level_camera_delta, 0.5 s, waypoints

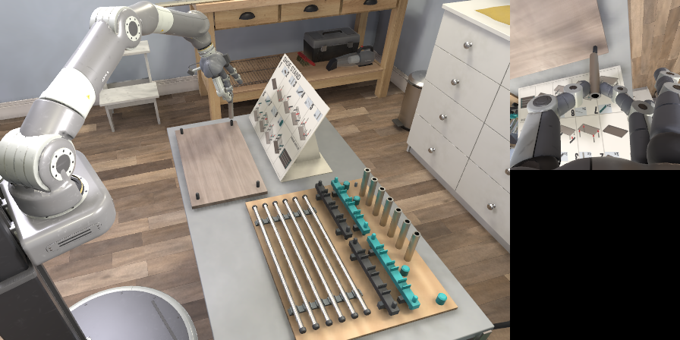R -109 748 1332, 37 93 -3, 9 0 100, 12, tips 0 -19 175, 30 99 175, 0 16 178, -30 99 175. Base. Camera 900, -1 64 76, 100 1 0

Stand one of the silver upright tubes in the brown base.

R500512498505500499488t500511496i500500500m500482493r500500500 B500500500
